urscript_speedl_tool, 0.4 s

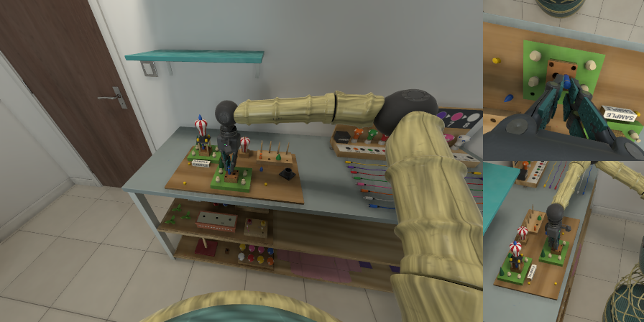R -48 456 549, 0 100 -1, -96 0 26, 11. Camera 553, 0 62 78, 100 0 0

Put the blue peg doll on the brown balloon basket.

speedl(in_tool([0.002, 0.001, 0.022, 0.00, 0.00, 0.00]), a=5)
rq_move(254)
